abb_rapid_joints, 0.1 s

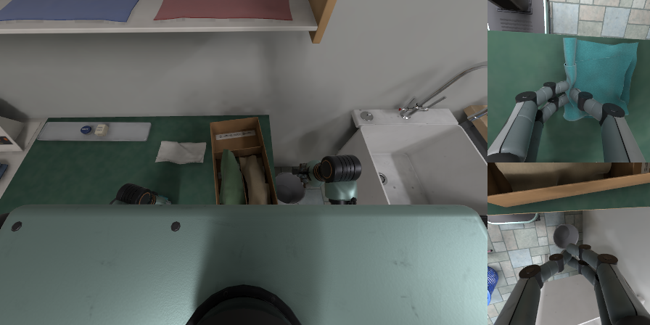R joints -24 4 139 6 -101 4, 325 -232 157, 25 5 -97, 97 0 25, 0, tips 0 -4 145, 12 5 146, -12 4 146. L joints -38 34 120 24 -79 -72, 222 354 27, 0 5 -100, -1 100 5, 0, tips 0 10 144, 12 -8 145, -12 -5 147. Torso joints 851. Base. Head 0 66. Camera 110 1 770, 41 0 -91, 0 -100 0
T_ROB_R: MoveAbsJ [-23.7,4.1,139.2,6.4,-100.8,3.5], vmax, fine, tool0;
T_ROB_R: g_MoveTo 0.0;
T_ROB_R: Set_thumb [0.0,-4.5,145.0];
T_ROB_R: Set_index [11.5,4.5,146.0];
T_ROB_R: Set_middle [-11.5,3.9,146.2];
T_ROB_L: MoveAbsJ [-38.5,33.9,120.3,23.8,-78.7,-72.1], vmax, fine, tool0;
T_ROB_L: g_MoveTo 0.0;
T_ROB_L: Set_thumb [0.0,9.8,144.0];
T_ROB_L: Set_index [11.5,-7.6,144.9];
T_ROB_L: Set_middle [-11.5,-4.7,146.9];
Set_torso [851.4];
Set_base [0.0,0.0,0.0];
Set_head [0.0,65.8];

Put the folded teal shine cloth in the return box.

T_ROB_R: MoveAbsJ [-23.7,4.1,139.2,6.3,-100.8,3.5], vmax, fine, tool0;
T_ROB_R: g_MoveTo 0.5;
T_ROB_R: Set_thumb [0.0,-2.9,144.8];
T_ROB_R: Set_index [11.5,3.5,145.5];
T_ROB_R: Set_middle [-11.5,2.4,145.4];
T_ROB_L: MoveAbsJ [-40.1,40.7,121.9,29.7,-76.6,-68.3], vmax, fine, tool0;
T_ROB_L: Set_thumb [0.0,-11.4,132.1];
T_ROB_L: Set_index [11.5,7.5,137.6];
T_ROB_L: Set_middle [-11.5,15.3,136.2];
Set_base [0.0,-0.1,0.0];
